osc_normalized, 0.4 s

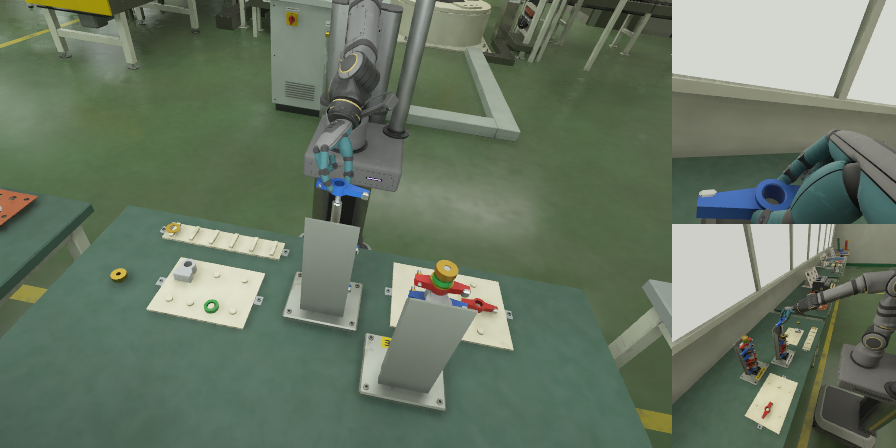R 546 43 341, 44 33 -84, 75 -65 14, 15, tips 15 20 105, 12 57 105, 6 38 53. Base. Camera 1080 92 721, -75 -6 -66, -17 98 10

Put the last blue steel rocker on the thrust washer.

[-0.004, 0.004, -0.065, -0.001, -0.002, 0.112, 0.99, 0.000, 0.000, 0.000, 0.000, 0.000, 0.000, 0.000, 0.000, 0.000, 0.000, 0.000, 0.000]
